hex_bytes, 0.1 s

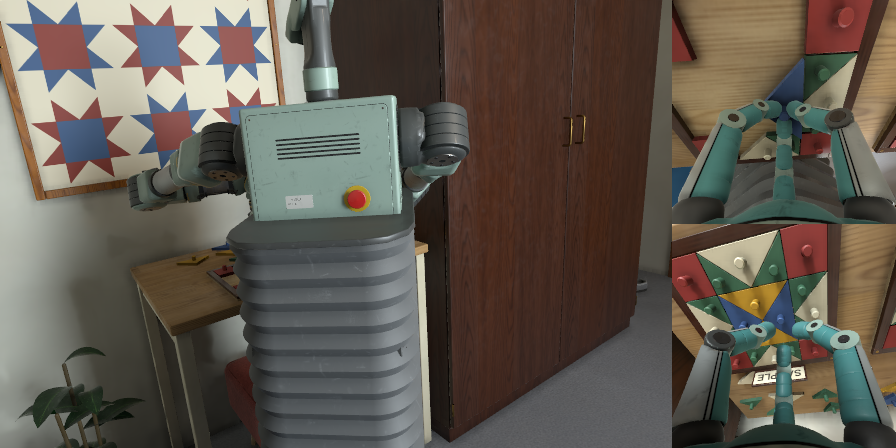R -6 363 1385, 0 100 0, -99 0 15, 22, tips 0 -19 146, 16 9 146, -16 9 146. L -230 417 1252, 5 100 2, 49 -5 87, 8, tips 0 12 146, 10 -6 146, -10 -6 146. Base. Camera 462, -2 26 97, 100 9 0

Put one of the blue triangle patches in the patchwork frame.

800800800800800800D858008008008008008008008008007FB801819800800800FFF800800800800800800800800800800800800
